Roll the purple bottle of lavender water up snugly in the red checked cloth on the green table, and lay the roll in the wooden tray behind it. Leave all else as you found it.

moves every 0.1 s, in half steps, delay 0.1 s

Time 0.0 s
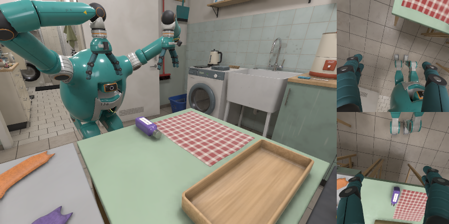C523 R428535431499600500563500578126t500425646i512574647m488574647e374491383 L500531483500600500438500422126t500575645i512426647m488426647e507491555

hold
R500494500e509506494 L500494500e506508497
R499480501e520512489 L499480501e516512490
R499466501e527508488 L500464500e519508485
R501454501499500499500e528500492 L500452500499500499500e516500482
R501450501e526492495 L499450501e513494482
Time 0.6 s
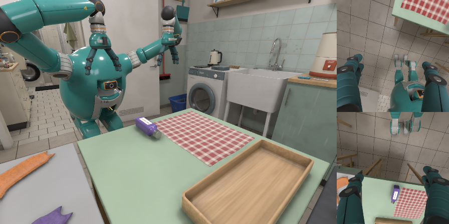C523 R428527432500600500563500578126t500425646i512574647m488574647e379492381 L500524483501600499438500422126t500575645i512426647m488426647e511493552

R499450501e520484498 L499450501e509486483
R499454501e514478500 L500454500e504478487
R500460500e511478500 L500460500e503478489
R500460500e511480500 L500460500e503480489
R501466499e510482502 L501466499e500476492
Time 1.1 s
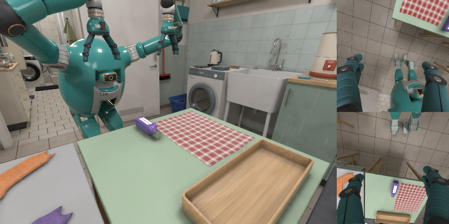C523 R427515432500600499563500578126t500425646i512574647m488574647e383487381 L499511483501600499438500422126t500575645i512426647m488426647e512488548

R501478499501500501500e508492500 L503480497501500501500e497476500
R501496499e511510497 L501498499
R501504499501500501500 L500506500
hold
L500498500
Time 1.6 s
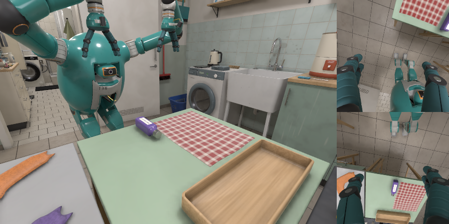C523 R428513431499600500563500578126t500425646i512574647m488574647e385487381 L500509483500600500438500422126t500575645i512426647m488426647e512484549

hold
B501500499
R500498500 B508502496
B519505491
B531509484
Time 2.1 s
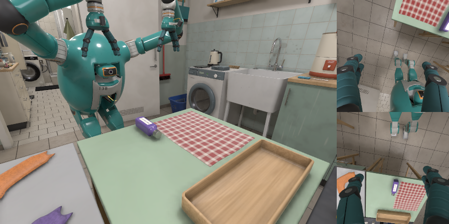C523 R430512429500600500564500577126t500425646i512574647m488574647e387487379 L503509479501600500436500423126t500575645i512426647m488426647e516484545

B541511479
B551513475
B556515472
B560516469
B562516468
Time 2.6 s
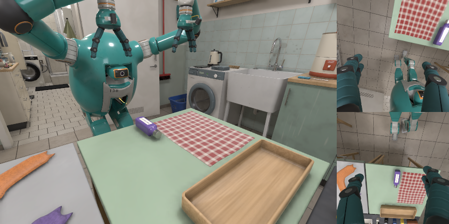C523 R447512413499600500571500571126t500425646i512574647m488574647e400487367 L525509456501600500430500429126t500575645i512426647m488426647e544484520

B562515469
B559514470
B552513473
B544512477
B536510482
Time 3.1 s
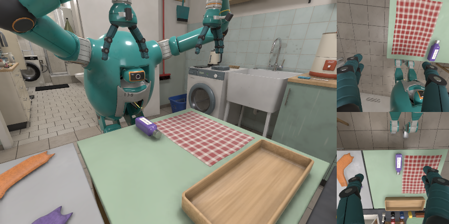C523 R466513391499600501579500562126t500425646i512574647m488574647e412487352 L548509425500600500422500438126t500575645i512426647m488426647e572484489

B525507487
B513503493
hold
hold
hold
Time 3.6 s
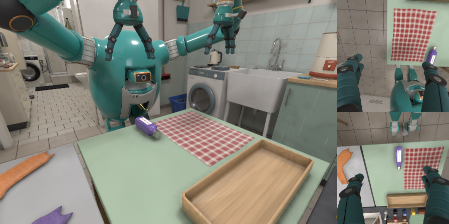C523 R467512388499600500580500561126t500425646i512574647m488574647e415487349 L550509421501600500421500439126t500575645i512426647m488426647e578484481

hold
hold
hold
hold
R502508501t500504500i500496500m500496500 L503508492t500496500i500504500m500504500
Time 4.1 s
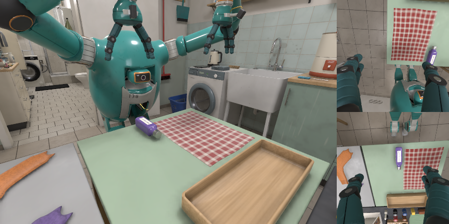C523 R468512388499600500580500561126t500425646i512574647m488574647e415487349 L550509421501600500421500439126t500575645i512426647m488426647e578484481

R504520500t500512500i500488500m500488500e493498500 L510518480t500488500i500512500m500512500e498496496
R509536501e487496501 L515530465t500488500i500512500m500512500e495490492
R510548504t500510499i500490499m500490499e486496500 L519538455t500490500i500511500m500511500e494492487
R511556505500498500500t500507499i500490499m500490499e491502499 L524548447t500493500i500511500m500511500e492492479
R512558503t500506500i500489500m500489500e498514496 L527550442t500494500i500511500m500511500e494502472
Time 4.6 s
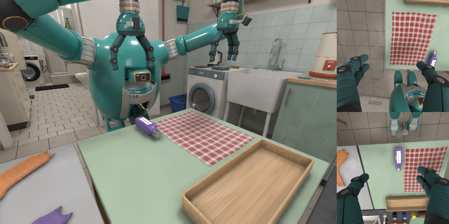C523 R470524388499600500579501561099t500441645i512556646m488556646e412487349 L555519409500600500421501439099t500560646i512444647m488444647e576483478

R515562502t500506500i500488500m500488500 L526552440t500495500i500511500m500511500e495514464
R515564502501498498500t500506500i500489500m500489500 L527554439t500494500i500511500m500511500e495524459
R512560503t500507500i500495500m500495500 L526552440t500493500i500504500m500504500e493524458
R511560505t500508500i500496500m500496500 L527554442t500492500i500504500m500504500e492526457
R514560504t500509500 L526552440t500491500i500502500m500502500e490524456
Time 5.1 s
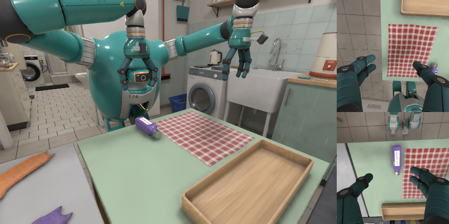C523 R474540389499600500579500562080t500449646i512546646m488546646e415495347 L562532394500600500421500439080t500551646i512454647m488454647e574488466

R514560504t500505501i500492500m500492500 L526552440t500496500i500507500m500507500
R514564504499498497500t500499500i500499500m500499500 L525554445t500501500i500502500m500502500
R512564503t500499500i500498500m500498500 L521554452499500502500t500498500
R508566503t500502499i500502500m500502500 L517556461t500490499i500506499m500506499
R505566503t500503500i500502500m500502500 L514558471498500499500t500498500i500499500m500499500
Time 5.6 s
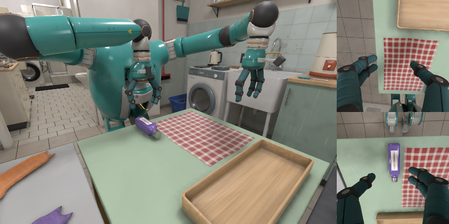C523 R477558390500600500578500562072t500453646i512542647m488542647e418505346 L568547380499600501421500439069t500545646i512458647m488458647e570496454

R503566502 L509556478t500500499i500498500m500498500
R503560502t500501500 L506550483t500503500
R503544502 L505538489
R502530501 L504526493
hold
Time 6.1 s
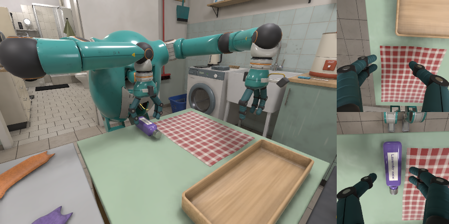C523 R478572390500600500578500562071t500455645i512543647m488543647e419514346 L570559376500600500421500439071t500545646i512457647m488457647e569502451

R500504500 L500504500
hold
hold
R501506498t500505500i500495500m500495500
R503512499500502500500
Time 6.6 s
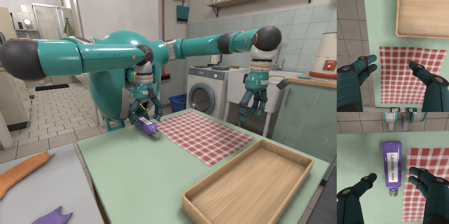C523 R478573390500600500578500562070t500456645i512543647m488543647e419514346 L570560376500600500421500439071t500545646i512457647m488457647e569503451

R504520500t500505500i500495500m500495500
R504524500500502500500t500505500i500495500m500495500
R502524501t500505500i500495500m500495500
R500524500500502500500t500505500i500495500m500495500
R500520500t500505500i500495500m500495500
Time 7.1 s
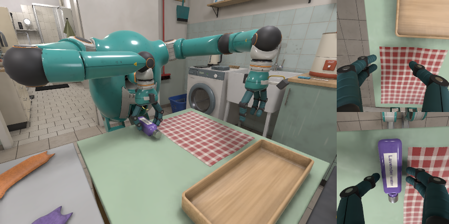C523 R479579390500600500579500561054t500464645i512535647m488535647e420518346 L570560376500600500421500439071t500545646i512457647m488457647e569503451

R500516500t500505500i500495500m500495500
R500510500t500505500i500495500m500495500
R500506500t500505500i500495500m500495500
R500504500t500505500i500495500m500495500
R500504500t500499500i500495500m500495500
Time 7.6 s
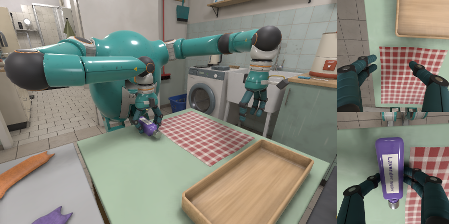C523 R479581390500600500580500561042t500470646i512528647m488528647e420520346 L570560376500600500421500439071t500545646i512457647m488457647e569503451

Rt500499500i500495500m500495500
Rt500507498i500496499m500496499
R500502500t500522493i500488496m500488496
Rt500533487i500479493m500479493
R500498500500498500500t500534485i500476491m500476491 Lt500496500i500504500m500504500
